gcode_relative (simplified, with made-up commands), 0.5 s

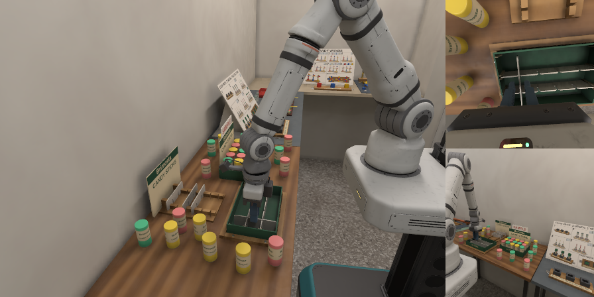R 467 204 53, 0 0 -100, -11 -99 0, 20. Base. Camera 441 801 569, 16 -88 -45, -99 -16 -4

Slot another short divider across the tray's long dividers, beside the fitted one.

G91 G1 X41.0 Y-17.8 Z41.4 A0.0 B0.2 C-19.3 S19.6
